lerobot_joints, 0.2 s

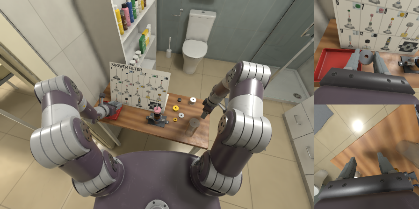R joints 19 32 34 88 0 26 -70, 432 -320 91, 0 0 -100, -77 64 0, 64. L joints 28 19 59 93 127 47 8, 483 264 122, 74 -27 -61, -34 -94 0, 42. Torso joints 732. Base. Head 0 56. Camera 14 0 816, 56 0 -83, 0 -100 0
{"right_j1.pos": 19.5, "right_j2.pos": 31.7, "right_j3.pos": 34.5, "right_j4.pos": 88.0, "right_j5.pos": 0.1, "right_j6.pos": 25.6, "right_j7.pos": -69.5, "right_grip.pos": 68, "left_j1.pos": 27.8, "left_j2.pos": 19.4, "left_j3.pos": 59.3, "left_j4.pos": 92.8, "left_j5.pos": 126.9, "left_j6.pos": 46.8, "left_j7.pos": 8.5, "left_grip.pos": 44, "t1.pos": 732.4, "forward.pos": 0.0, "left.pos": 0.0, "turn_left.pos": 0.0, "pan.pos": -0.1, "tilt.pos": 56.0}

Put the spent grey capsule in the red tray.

{"right_j1.pos": 19.5, "right_j2.pos": 31.7, "right_j3.pos": 34.5, "right_j4.pos": 87.9, "right_j5.pos": 0.0, "right_j6.pos": 25.7, "right_j7.pos": -69.5, "right_grip.pos": 68, "left_j1.pos": 32.3, "left_j2.pos": 26.4, "left_j3.pos": 58.6, "left_j4.pos": 86.1, "left_j5.pos": 127.1, "left_j6.pos": 46.5, "left_j7.pos": 8.9, "left_grip.pos": 33, "t1.pos": 732.4, "forward.pos": 0.0, "left.pos": 0.0, "turn_left.pos": 0.0, "pan.pos": 0.0, "tilt.pos": 55.9}
